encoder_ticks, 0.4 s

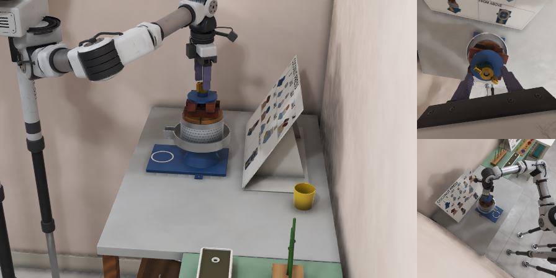R joints 48 105 -77 107 -71 97 34, 696 65 270, 1 1 -100, 46 -89 0, 62. Torso joints 649. Base. Camera 945 -1577 961, -12 88 -47, 99 15 2
2594,3246,1177,3260,1235,3157,2440,62,649,0,0,2048

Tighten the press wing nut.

2594,3246,1177,3260,1235,3157,2440,36,649,0,0,2048
